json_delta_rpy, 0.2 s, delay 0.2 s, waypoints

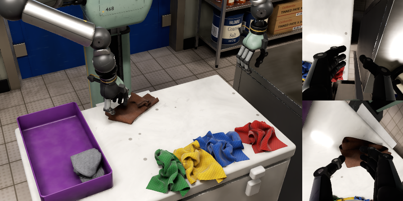R 455 -166 911, -16 18 -97, -61 75 24, 38, tips 0 -29 145, 23 27 147, 0 27 147, -23 27 147. L 555 368 1002, 0 1 -100, 0 100 1, 34, tips 0 26 145, 23 -25 147, 0 -25 147, -23 -25 147. Base. Camera 1524 -527 1780, -72 34 -60, 43 90 0

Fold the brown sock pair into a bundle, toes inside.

{"right": {"position": {"x": -2.6, "y": 2.9, "z": -19.2}, "rotation": {"roll": -0.5, "pitch": 0.0, "yaw": -0.3}, "thumb": {"thumb_x": 0.0, "thumb_y": 0.6, "thumb_z": -0.1}, "index": {"index_x": 0.0, "index_y": -0.7, "index_z": -0.1}, "middle": {"middle_x": 0.0, "middle_y": -0.7, "middle_z": -0.1}, "ring": {"ring_x": 0.0, "ring_y": 0.2, "ring_z": 0.0}}, "left": {"position": {"x": -0.2, "y": 0.0, "z": 0.1}, "rotation": {"roll": 0.0, "pitch": 0.0, "yaw": 0.8}, "thumb": {"thumb_x": 0.0, "thumb_y": 0.1, "thumb_z": -0.1}, "index": {"index_x": 0.0, "index_y": 0.0, "index_z": -0.1}, "middle": {"middle_x": 0.0, "middle_y": -0.1, "middle_z": -0.1}, "ring": {"ring_x": 0.0, "ring_y": -0.1, "ring_z": -0.1}}, "base": {"forward": -0.5, "left": 0.1, "turn_left": 0.0}}
